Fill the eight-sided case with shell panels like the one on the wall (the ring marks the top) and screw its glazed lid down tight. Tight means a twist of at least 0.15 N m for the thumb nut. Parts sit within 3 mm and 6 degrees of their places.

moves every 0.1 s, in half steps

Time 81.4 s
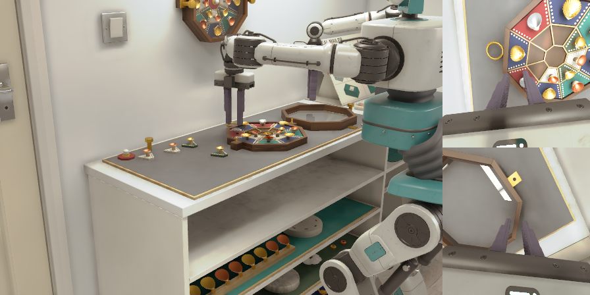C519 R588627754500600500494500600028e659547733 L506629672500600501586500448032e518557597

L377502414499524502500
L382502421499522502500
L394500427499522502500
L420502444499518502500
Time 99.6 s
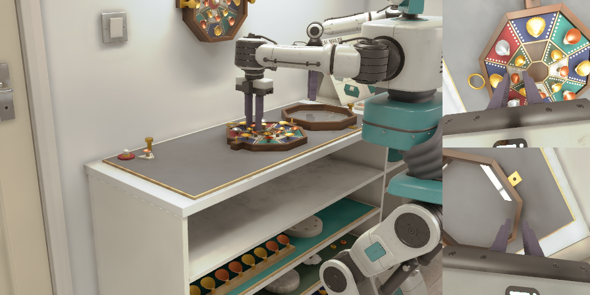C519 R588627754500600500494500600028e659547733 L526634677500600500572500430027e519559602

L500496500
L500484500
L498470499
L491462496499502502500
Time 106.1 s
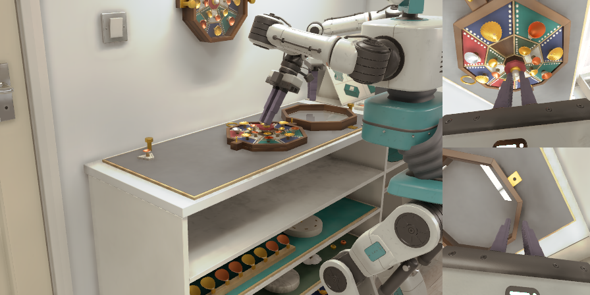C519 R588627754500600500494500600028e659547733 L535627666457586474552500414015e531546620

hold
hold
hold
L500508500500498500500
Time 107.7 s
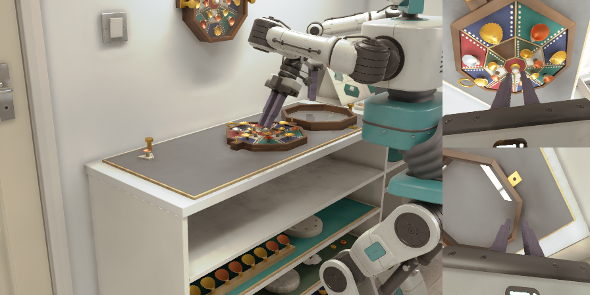C519 R588627754500600500494500600028e659547733 L534628666457587474553500415021e531548620

L495474496
L478484489
L457494480500498500511
L425500463500496500500e469492451
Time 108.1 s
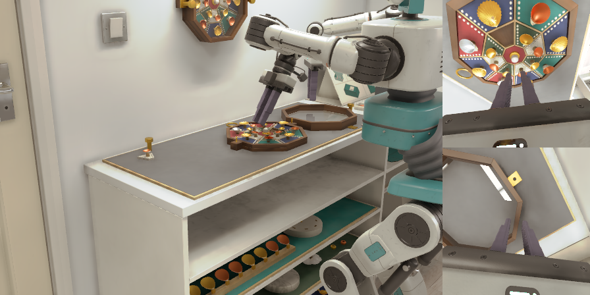C519 R588627754500600500494500600028e659547733 L527626663458587473554500416021e528546616

L397502450500494500500e462492434
L381500442500494500500e461496423
L373500439500494500500e465500423
L370500436500494500500e471502425
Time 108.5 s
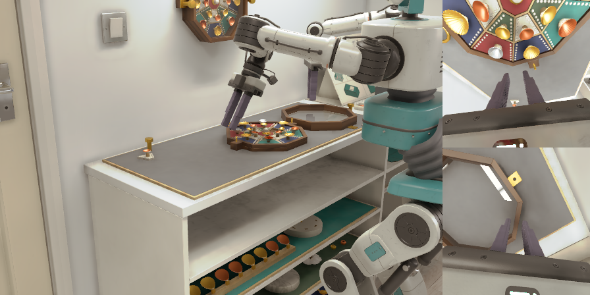C519 R588627754500600500494500600028e659547733 L504626651459587471557500418032e520545600

L370500436500494500500e478506433
L370500436499494502500e484508445
L370498436499494502500e488508456
L372498438500494503500e491512466
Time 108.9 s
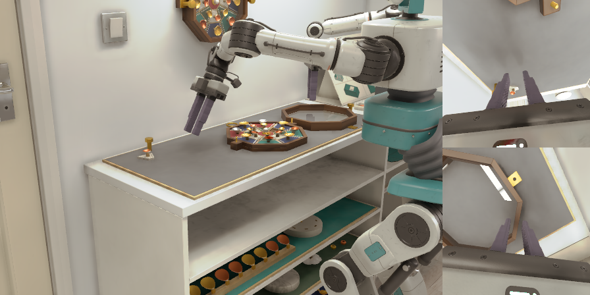C519 R588627754500600500494500600028e659547733 L475626637461587469561499421032e516547587

L373500439502494501500e493516480
L376502441502494501500e496518492
L387500447500496503500
L417504460499498502500
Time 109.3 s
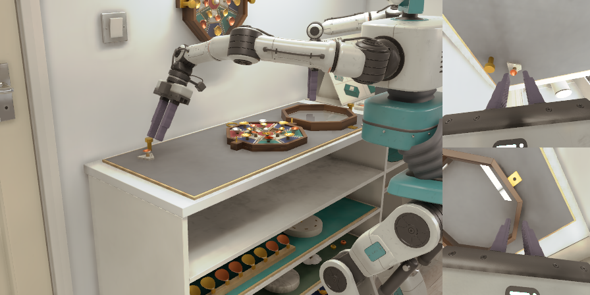C519 R588627754500600500494500600028e659547733 L446626622463587467565499424032e515551585

L445510476499498502500
L473516492
L492520501
L499514502
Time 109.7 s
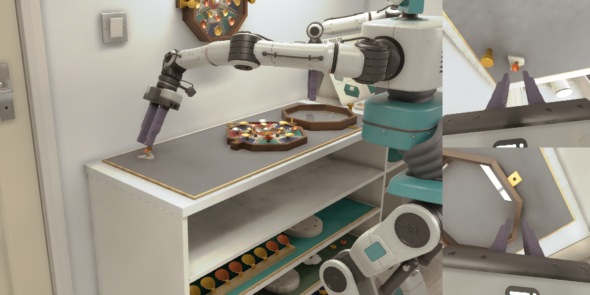C519 R588627754500600500494500600028e659547733 L440629620463587467566499424032e515555588

L500506500502500501500
hold
hold
L501516498500502500500
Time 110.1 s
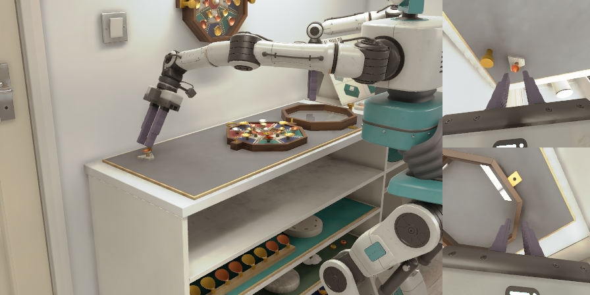C519 R588627754500600500494500600028e659547733 L440630620462587467565500424032e515555587

L502530497500504500500
L501530498
L500518500500500500483
L500508500
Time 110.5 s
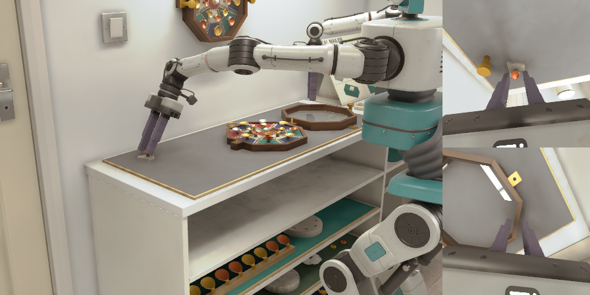C519 R588627754500600500494500600028e659547733 L441635619462587468564500423032e515558587

L500504500
hold
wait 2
L500498500
L502484501
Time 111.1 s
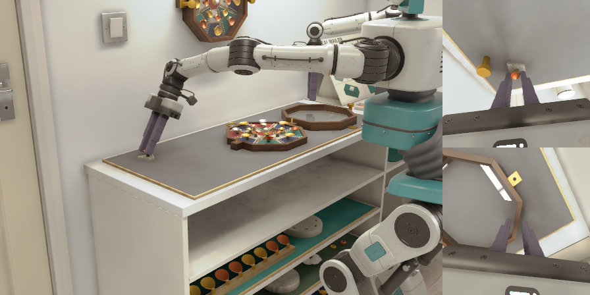C519 R588627754500600500494500600028e659547733 L441636619462587468564500424021e515558587

L505468504500502500500
L522454511500510500500e497460480
L542448524500518500500e499450464
L574460541500530500500
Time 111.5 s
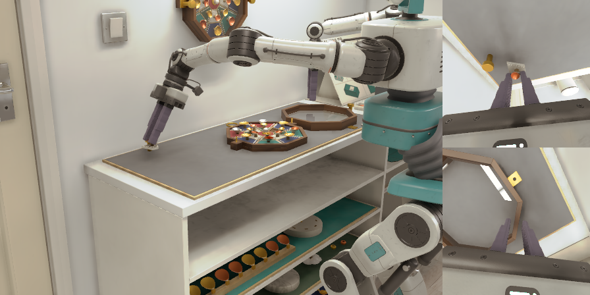C519 R588627754500600500494500600028e659547733 L446626622459586471558501419021e515550582

L602480557498540499500
L618492567498546499500
L624498572500550497500
L628502572500552497500e502486497
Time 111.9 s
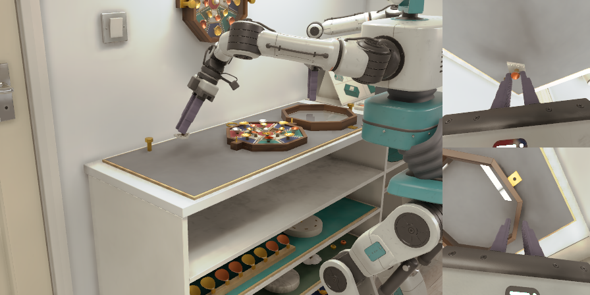C519 R588627754500600500494500600028e659547733 L470623636451586486527500404021e515546574

L628502572500552497500e504482511
L629502575500552497500e505484524
L629502575500552497500e505488534
L629502575500552500500e504492541
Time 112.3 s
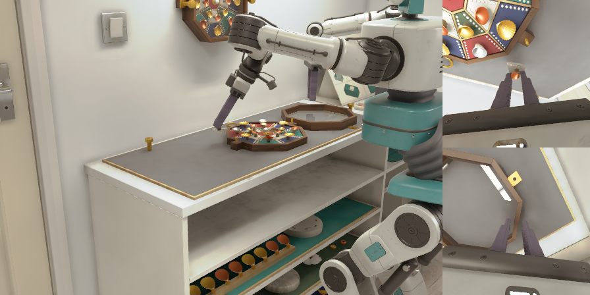C519 R588627754500600500494500600028e659547733 L498623652450586506488500401021e516542579

L630502574500552500500e509492554
L628502572500552497500e512488557
L626500573500552497500
L618500567501548498500
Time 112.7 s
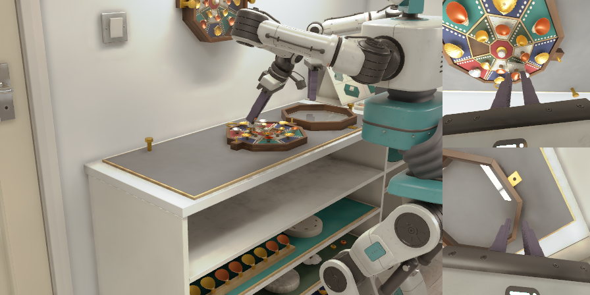C519 R588627754500600500494500600028e659547733 L523623667455586523455500411021e519540592

L603502556501542498500
L571502539501530498500
L540500523500518500500
L519504512
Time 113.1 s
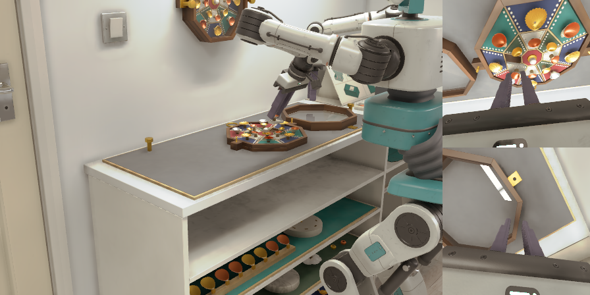C519 R588627754500600500494500600028e659547733 L543624678463586534431500427021e522540601

L505510504
L500518500
L498522499
L500514500
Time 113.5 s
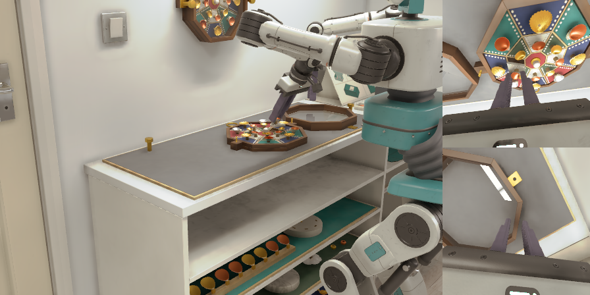C519 R588627754500600500494500600028e659547733 L544627678464587534431500428021e522543603

L500504500
hold
hold
L497508500
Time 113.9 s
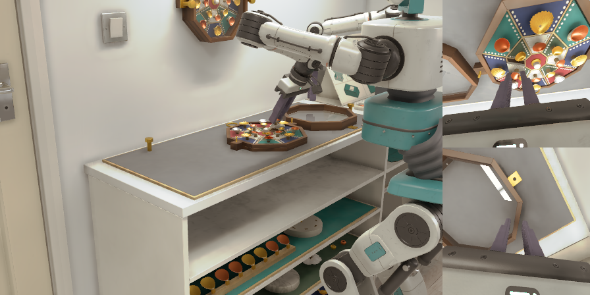C519 R588627754500600500494500600028e659547733 L544628678464586535431500428021e522543603

L496514502
L497518500
L500516500
L500514500
